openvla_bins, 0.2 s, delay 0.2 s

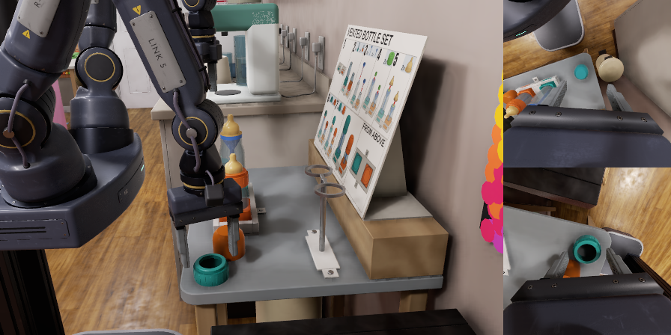R -70 144 709, 4 93 36, -93 16 -33, 72. L -118 -200 1092, 3 93 36, 33 -35 88, 77. Base. Camera 432, -3 -93 -36

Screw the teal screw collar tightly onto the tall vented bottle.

128 137 131 128 128 128 112 128 128 128 128 128 128 179 128 128 128
